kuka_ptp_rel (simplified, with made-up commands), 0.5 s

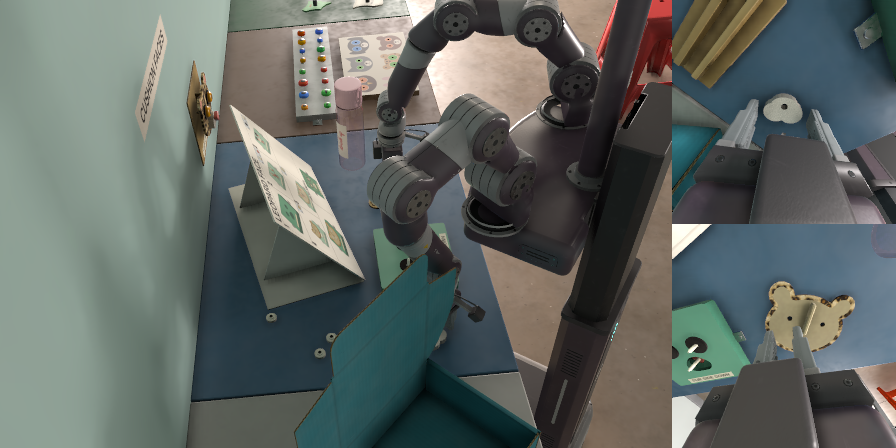R joints -26 37 38 82 0 23 -9, 418 -15 89, 0 0 -100, 57 -82 0, 26. L joints 70 31 63 115 0 -29 -82, 110 320 25, 0 0 -100, -22 -98 0, 71. Torso joints 877. Base. Camera -261 1121 1229, 44 -57 -70, -83 -56 -6

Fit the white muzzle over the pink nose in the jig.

L: PTP_REL {A1 0.12, A2 1.62, A3 0.45, A4 -1.71, A5 0.03, A6 -0.28, A7 -0.14}
